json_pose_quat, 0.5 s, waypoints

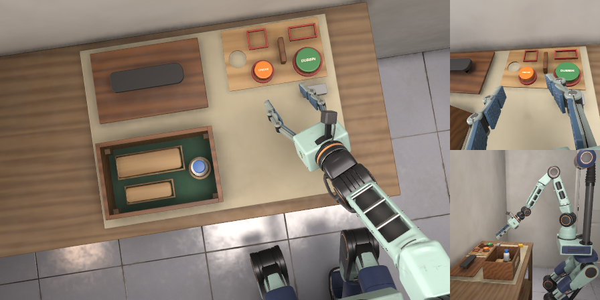R 558 45 133, 74 21 -64, 25 -97 -2, 74. Base. Camera 389 236 1406, 7 -3 -100, -22 -98 1
{"arm": {"position": [0.558, 0.045, 0.133], "rotation": [0.063, -0.898, -0.111, -0.420], "gripper": 0.074}, "base": [0.000, 0.000, 0.000]}

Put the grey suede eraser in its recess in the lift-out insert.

{"arm": {"position": [0.576, -0.034, 0.083], "rotation": [-0.006, -0.949, 0.022, -0.313]}}
